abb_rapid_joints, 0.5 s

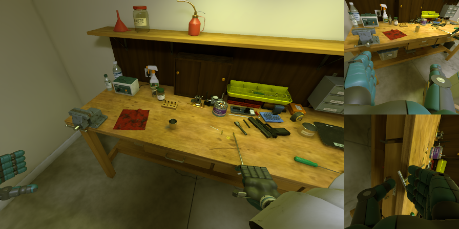R joints -51 27 117 -38 -29 80, 220 -520 15, 69 -46 -56, 46 -32 83, 34, tips 0 -31 180, 43 28 183, 14 28 183, -14 28 183, -43 28 183. L joints 30 41 46 104 -85 0, 609 354 149, 34 -85 -40, -91 -40 8, 156, tips 0 97 180, 43 -93 183, 14 -93 183, -14 -93 183, -43 -93 183. Torso joints 687. Camera 90 -38 695, 68 -36 -64, -46 -89 0
T_ROB_R: MoveAbsJ [-51.4,27.1,117.4,-38.3,-28.5,79.8], vmax, fine, tool0;
T_ROB_R: g_MoveTo 33.7;
T_ROB_R: Set_thumb [0.0,-31.3,180.4];
T_ROB_R: Set_index [42.7,28.2,183.4];
T_ROB_R: Set_middle [14.2,28.2,183.4];
T_ROB_R: Set_ring [-14.2,28.2,183.4];
T_ROB_R: Set_little [-42.7,28.2,183.4];
T_ROB_L: MoveAbsJ [29.7,40.7,45.7,103.8,-84.9,0.0], vmax, fine, tool0;
T_ROB_L: g_MoveTo 156.4;
T_ROB_L: Set_thumb [0.0,96.6,180.2];
T_ROB_L: Set_index [42.7,-93.4,183.4];
T_ROB_L: Set_middle [14.2,-93.4,183.4];
T_ROB_L: Set_ring [-14.2,-93.4,183.4];
T_ROB_L: Set_little [-42.7,-93.4,183.4];
Set_torso [686.6];

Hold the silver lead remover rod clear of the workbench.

T_ROB_R: MoveAbsJ [-48.0,29.6,114.4,-35.7,-28.5,79.6], vmax, fine, tool0;
T_ROB_R: g_MoveTo 34.0;
T_ROB_R: Set_thumb [0.0,-32.4,179.8];
T_ROB_R: Set_index [42.7,28.0,183.1];
T_ROB_R: Set_middle [14.2,28.0,183.1];
T_ROB_R: Set_ring [-14.2,27.9,183.3];
T_ROB_R: Set_little [-42.7,27.9,183.3];
